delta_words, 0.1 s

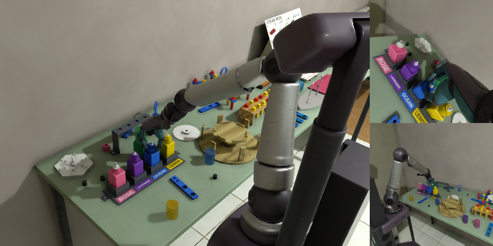R -76 771 985, 0 100 0, -94 0 33, 25, tips 15 24 124, 24 65 126, 6 64 125, -10 43 56, -22 42 51. Base. Camera 880, 3 56 83, 100 -5 0

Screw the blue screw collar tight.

R left 1 down 1 ccw 3 open 11t500494500i500510500m500509500r500499502l500499501
